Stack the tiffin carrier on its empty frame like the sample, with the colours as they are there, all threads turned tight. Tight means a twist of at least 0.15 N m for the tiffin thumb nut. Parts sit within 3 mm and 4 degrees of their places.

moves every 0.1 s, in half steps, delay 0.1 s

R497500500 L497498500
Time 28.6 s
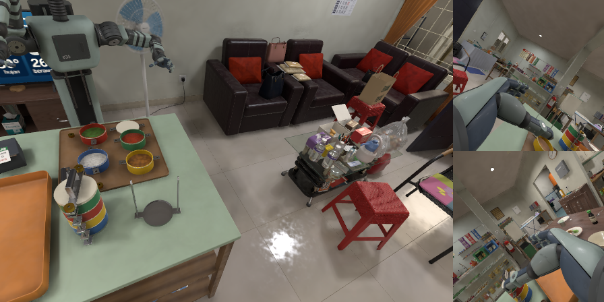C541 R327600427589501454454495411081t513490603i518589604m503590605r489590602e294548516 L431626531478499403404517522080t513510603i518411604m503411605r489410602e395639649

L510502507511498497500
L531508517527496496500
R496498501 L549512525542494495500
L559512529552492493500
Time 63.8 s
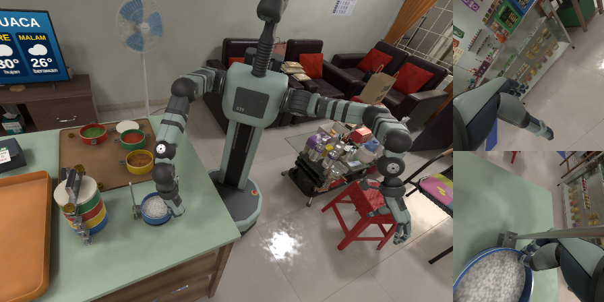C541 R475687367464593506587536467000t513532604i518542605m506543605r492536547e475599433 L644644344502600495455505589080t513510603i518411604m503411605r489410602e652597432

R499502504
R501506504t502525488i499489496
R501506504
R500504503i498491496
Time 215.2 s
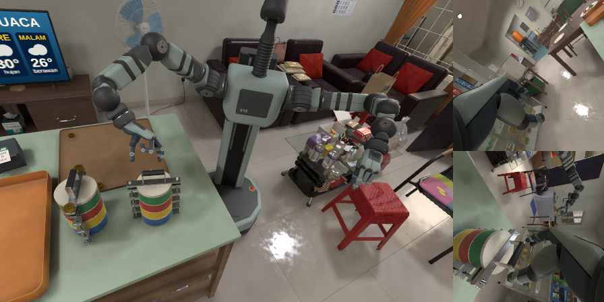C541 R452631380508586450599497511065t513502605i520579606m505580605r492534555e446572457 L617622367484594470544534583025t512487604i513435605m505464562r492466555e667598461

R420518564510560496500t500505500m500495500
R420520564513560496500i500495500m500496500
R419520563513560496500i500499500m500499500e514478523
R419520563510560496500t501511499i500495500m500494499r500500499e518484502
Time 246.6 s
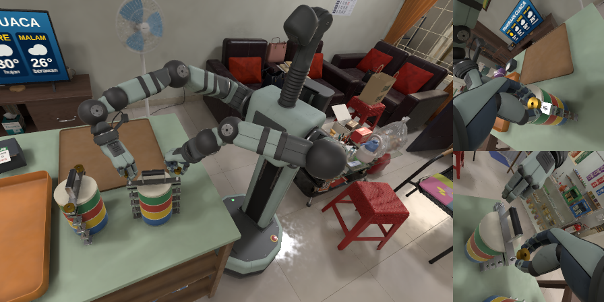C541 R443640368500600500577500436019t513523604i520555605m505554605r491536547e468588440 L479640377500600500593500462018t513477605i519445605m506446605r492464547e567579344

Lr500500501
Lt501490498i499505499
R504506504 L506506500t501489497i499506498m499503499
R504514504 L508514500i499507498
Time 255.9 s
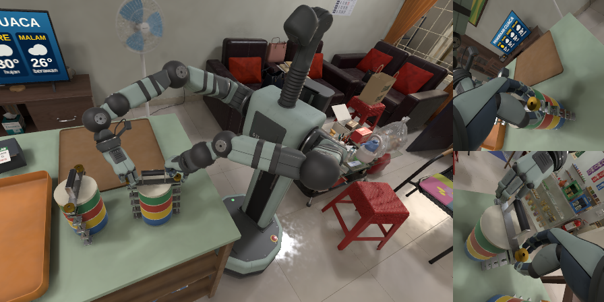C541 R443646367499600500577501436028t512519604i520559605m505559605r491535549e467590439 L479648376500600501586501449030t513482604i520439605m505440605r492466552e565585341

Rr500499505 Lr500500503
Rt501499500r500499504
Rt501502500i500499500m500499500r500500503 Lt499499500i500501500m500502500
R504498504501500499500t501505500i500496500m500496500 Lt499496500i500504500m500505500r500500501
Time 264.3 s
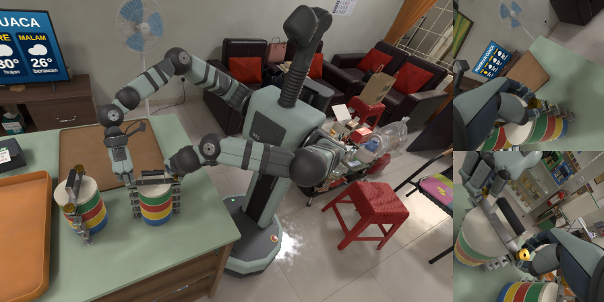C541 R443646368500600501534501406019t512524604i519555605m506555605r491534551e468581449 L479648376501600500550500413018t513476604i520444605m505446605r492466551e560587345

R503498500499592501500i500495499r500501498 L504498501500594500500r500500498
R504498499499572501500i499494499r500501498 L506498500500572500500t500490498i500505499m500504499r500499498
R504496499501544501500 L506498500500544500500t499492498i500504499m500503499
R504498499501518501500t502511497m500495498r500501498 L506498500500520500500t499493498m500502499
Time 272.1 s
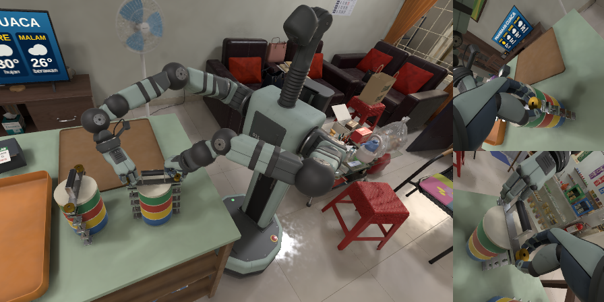C541 R443646368500600500577501436020t513523604i520555605m506556605r491534554e467590439 L479647376500600500586500450020t513476604i520443605m505445605r492466555e564590340

R504496501500544500500t502514496i499491498m500494498 L504498501500544500500i499505499m500505498
R504496501500572500500r500500498 L503498503500570500500t500493499r500500498
R504498501499592501500t502511497i499492498m500496499r500500498 L503500503500592500500r500500498
R504498501500602503500t502508498i499494498m500498499r500500498e508456551 L503500503501600501500t500492498r500500498
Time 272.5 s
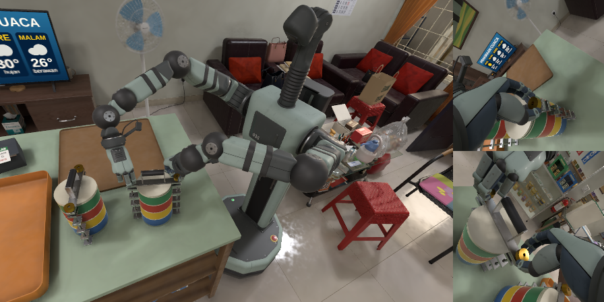C541 R443646368500600500535500406018t512524604i520554605m505554604r491534551e468579450 L479648376501600500551500414018t513476604i519443605m505445605r492466552e558589346

R506498500501600501500i499495499m500498500r500501498 L504500501501598501500r500500498
R506498500499580501500t502507499r500501498 L504500501499580501500
R506498500499556501500t503508498r500501498 L506498500499558501500t500494498i500503499m500503499r500499498
R504498499501530501500t503507499r500501498 L506498500500532500500
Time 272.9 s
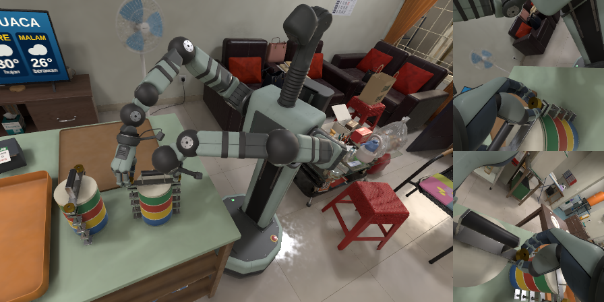C541 R443646368500600500479500402019t512524604i520555606m506556605r491535549e470574455 L479648376500600500497500400018t513476604i519443605m506445605r492466550e547587359

R504498499501510501500t503505499 Lt500497499i500502499m500502500
Rt502503499i499496499m500498499r500501500 Lt500496499r499499500
Rt502503499m500499499r500500502 Lt500495499i500504499m500503499
Rt502502500i500497500 Li500503500
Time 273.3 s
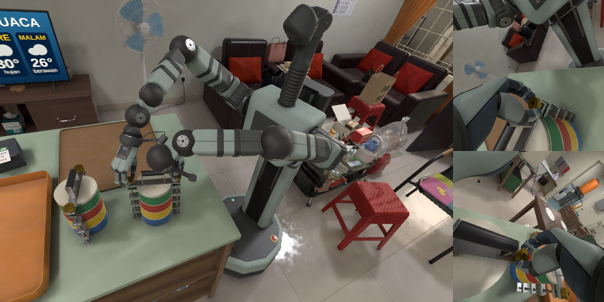C541 R443646368500600500470500405020t512523604i520555606m506555605r491536548e471572455 L479647376500600500488500401019t513476604i520443605m506445605r491465549e544588363

R506498500500500500500t501501500i500499500m500499500r500499500 L506498500500500500500t500498500i500501500m500501500r501500500
R506498500500498500500t500501500i500501500m500500501r500500498 L506498500500498500500t500501500i500499500m500499500r501501500
R504498499500480500500t500499500m500501501 L506500500500480500500
R503498500500456500500i500501500m500501500 L506500500500456500500t500501500i500499500m500499500
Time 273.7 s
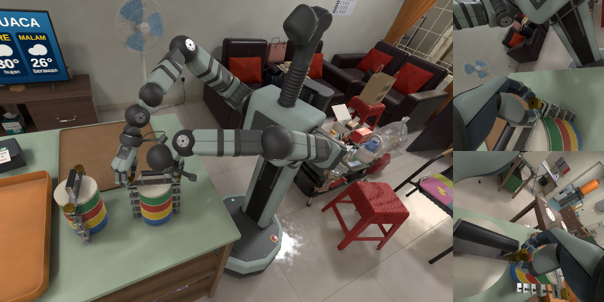C541 R443646368500600500476500403022t512522604i520556606m506556606r491535547e471573455 L479648376500600500495500400021t512477604i520442605m506444605r492465549e545588361

R503498500501428499500t500499500i500501500m500501500 L506500500500430500500t500501500i500498500m500498500e546508430
R503500500501408499500t500497500i500503500m500503500 L506500500500410500500t500503500i500496500m500497500
R501500501499400499500i500504500m500504499 L506498497500402500500i500498500m500497500
R501498501499400499500 L504496499500402503500t501503500m500497500r500500501
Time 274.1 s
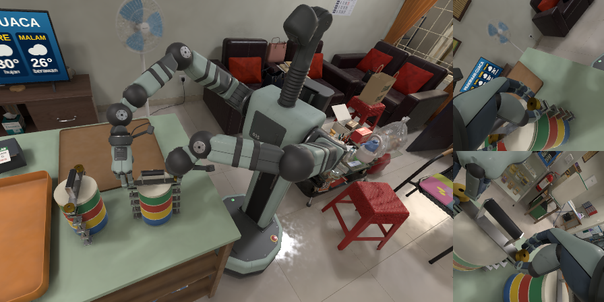C541 R443646367500600501531501405026t512520604i520558606m506558606r491535547e468578452 L479648376501600500547499412026t512479604i520439605m506442605r492466549e554589348

R503498503500420500500i500502500m500501500r500499502 L501496501501420501500t500501500i500501500
R504498504500444500500r500499504 L501496501500442500500t500501500r500500503
R503498506500470500500i500500499r500499506 L500498503500470500500r500500504
Rt501499500 L501498504500490500500r500500504
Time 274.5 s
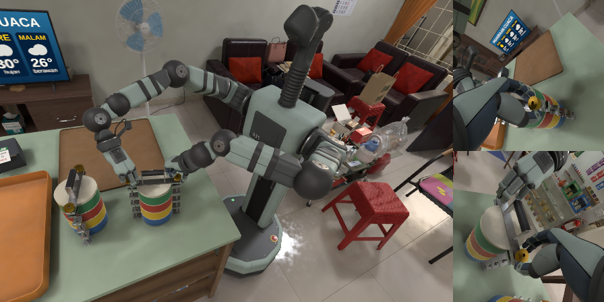C541 R443646368500600500576500435029t512519604i520561606m506560605r491534551e467589440 L479647376500600500586500449029t513481604i520440605m506439605r492466552e564592339

Rr500500504 Lt500501500r500500503
Li500499500r500500502
R503498500500500500500t500502500i500499500m500498500r500500502 Lt500499500i500501500m500502500
Rt500505500i500496500m500495500 L503500500t500495500i500504500m500505500r500500501
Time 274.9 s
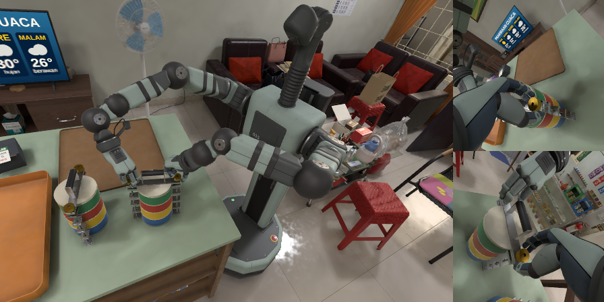C541 R443646368500600500577500436029t513518604i520560605m506560605r491534555e467590439 L479647376500600500587500450029t512482604i520440605m506440605r492466555e564592339

R504500499500498500500 Lm500505500
R506498500500500500500t500504500i500496500 Lt500499500i500499500m500501500
R504498501t500502499i499500500m500498499 Lt501493498i499503499m500504498
Rt501510497i499497499m500496498r500500498 Lt501484495i499508498m499508497r500500497
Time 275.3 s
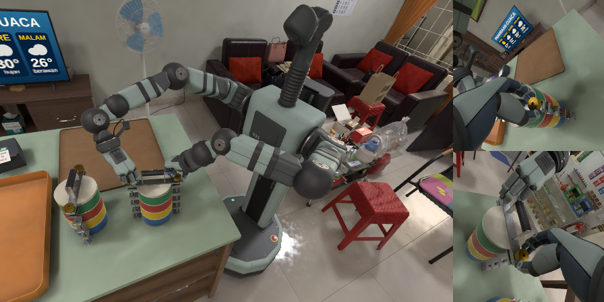C541 R443646367500600500577500436022t513522605i520557605m506556606r491534555e467590439 L479648376500600500586500450023t513478604i520442605m506443605r492466555e564592339

R503498503500502500500t502517495i499493498m499492497 L501500501499502501500t502477492i499512497m499511495
R504498501500520500500t502517495i499492498m499492497r500500498 L501498501500520503500t502479493m499511496
R504498501500544500500t502518495i499491498m499490497r500500498 L503498500500544500500i499509498r500500498
R504498501500572500500r500500498 L503500500500572500500t501481494i499508498m500508497r500500498
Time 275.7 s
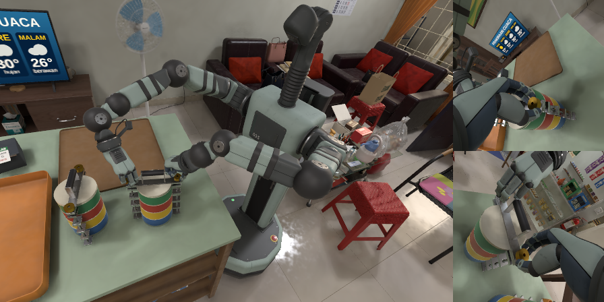C541 R443646367500600500569500428018t513524604i520556605m505554605r491534553e467588441 L479648376500600500580500440018t513476604i520445605m505445604r492466552e563592339

R504498501500592500500t502516495i499493498m500493497r500500498 L501500501500592500500t501484495i499507498m500507497r500500498
R506498500501600501500t501514496i499494499m501494498r500500498e509458550 L503502503500600500500t500487496i499506498m500506498r500500498
R506498500501598501500t501511497i499496499m501495498r500500498 L503502503499600501500t500489497i499505499m500505499r500500498
R506498500500580503500t502509498i500497499m500496499r500500498 L503500500499580501500t500491497i499504499m500504499r500500498
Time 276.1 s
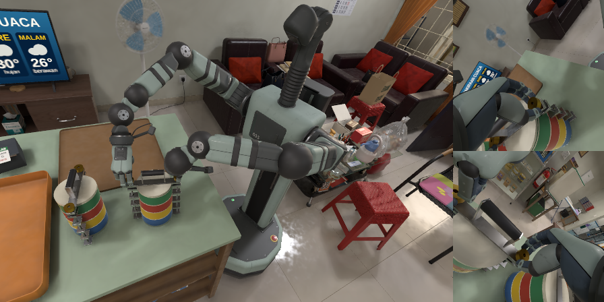C541 R443646368501600501507501400018t511524604i520555605m505554605r491534551e468577453 L479648376500600500524500403018t513476604i520445605m505445605r492466550e553589350

R504498499499558501500t503507498i500498499m500496498r500501498 L506498500500558500500t499491498
R506498497500530500500t503505499m500497499r500501498 L506500500500532500500t499492498m501503499r499499498
Lt499495499i500503499m501502499
R504498499501502501500t503507499m500496499r500501499
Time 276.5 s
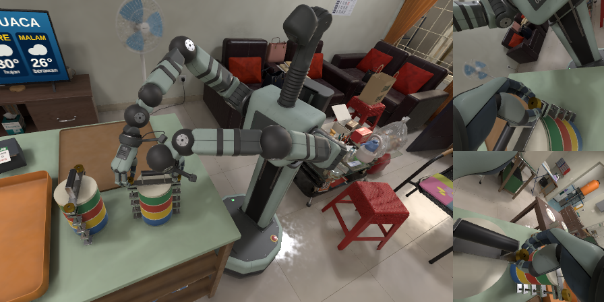C541 R443646368500600500471500404019t511523604i520556605m505555605r491535548e471573455 L479648376500600500487500401019t513476604i520444605m505445605r491465547e543588364

Rt503509498i499496499 Lt499495499r500499501
R506498500500500500500m500495499
Rt502507499i499497500m500496499 Lt499496499i500502500m500502499
Rt501502500i500499500m500499500 Lt500498500i500501500m500501500r500500499
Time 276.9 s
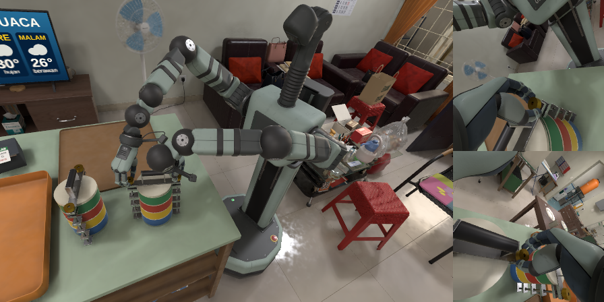C541 R443646368500600500470500405019t511524604i520556605m505555605r491536547e471573454 L479648376500600500487500401020t513477604i520444605m506444605r491464548e543588364

R504500499500498500500t500499500i501500500m500500499 L506500500500498500500t501500500i500499500m500499500r500501499
R504500499500480500500i500501500m500501500 L506500500500480500500t500501500
R504500501500456500500t500499500m500501500 L504500501500456500500t500501500i500499500m500499500
R503498500500428500500i500502500m500501500 L504500501500430500500t500501500i500498500m500499500
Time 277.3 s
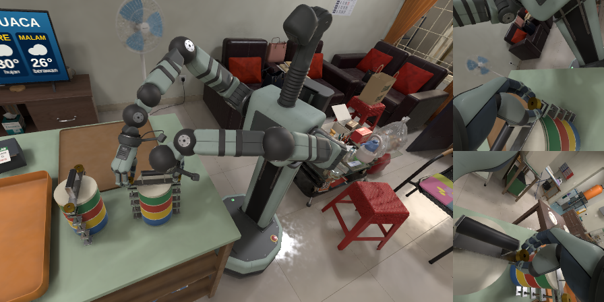C541 R443646367500600500487500401022t511522605i520557605m505557606r491536547e470574455 L479648376500600500504500400023t513478604i520443605m506443605r491465547e547588359

R500498500500408500500t500497500i500504500m500503500 L506500500500410500500t500503500i500497500m500497500e562526409
R500498500499400499500t500497500i500503500 L504496499501400501500i500498500
R501498501499402499500i500501500 L503496497501400501500
R503500503500420500500t501498500m500502500r500499503 L500496500501420501500m500499500r500501504
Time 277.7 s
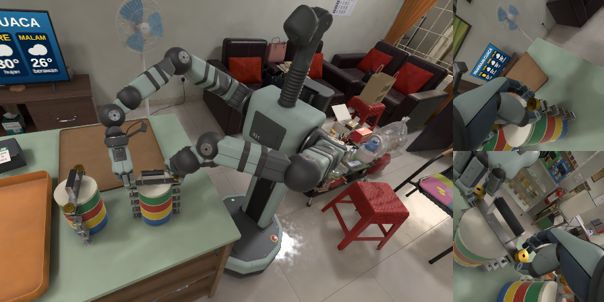C541 R443646367500600500549500413028t511519605i520560605m505559606r491536547e468581449 L479648376500600500562500422028t513481604i520440605m506441605r491465547e558592344

R504500504501442499500t501499500r500499504 L500496503500444500500t500501500m500499500
R503498506501468499500i500501500r500499505 L501496504499468501500r500501505e503508494
Rr500499504 Li500499500r500500505
R504498501r500499504
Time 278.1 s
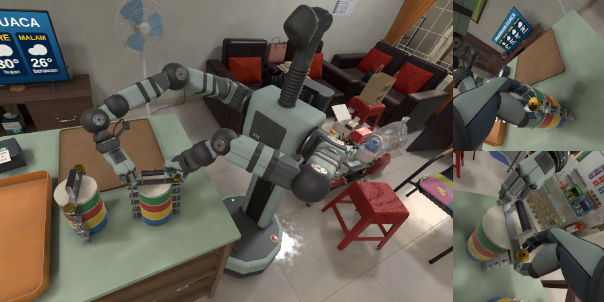C541 R443646368500600500577500436030t512518605i520560605m505561606r491535552e467590439 L479647377499600500586500449029t513481604i520440605m506440605r491466552e563594339

hold
Rt501503500i500499500m500498500 L503500500t500498500i500501500m500502500
Rt501506500i500496500m500494500 L503500500501500499500t500495500i500504500m500505500
R504500501499500501500
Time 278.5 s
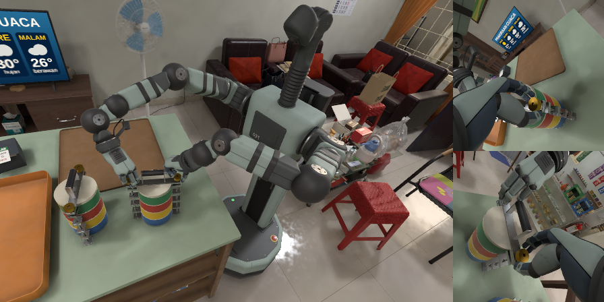C541 R443646367500600501577500436028t512519605i520560605m505560606r491534555e467590439 L479647377499600500586500449028t513481604i520440605m506440605r491466555e563594338

Rt500501500i500498500m500499500 Li500504500m500504500
Rt500506499i499499500m500499499 L504500501t500497499i499501500m500502499
Rt501511497i499497499m500496498r500500498 Lt501491497i499503499m499504498r500500498
R504498501500502500500t501515495i499495498m500494497 L503500500500502500500t501490497i499504499
R504498501500520500500r500500497 L503500500500520500500t501490498m500505499r500500498
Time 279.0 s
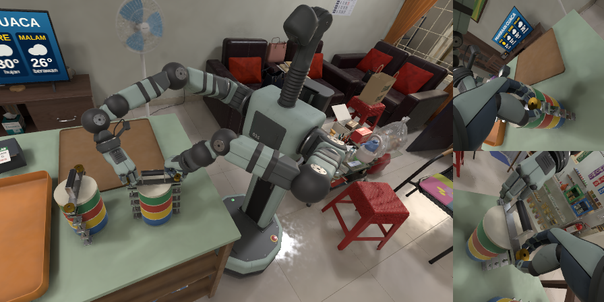C541 R443646368500600500577500436020t513523605i519556605m505556605r491534555e467590439 L479648377500600500586500449020t513477604i520443605m505444605r491466555e563595338

R504496501500544500500t501514496i500494499m500493498 L503498500500544500500t501488497i500505499m500505499r500500498
R506496500500572500500t501516496m499492498r500500498 L504500501500572500500r500500498
R506498500501594501500t502517495i499493499m499491497r500500498 L504500501500594500500i499507499m500506498r500500498
R506498500500602503500t502517495i499495499m500493497r500500498e509458550 L503502503500600500500t500489497r500500498
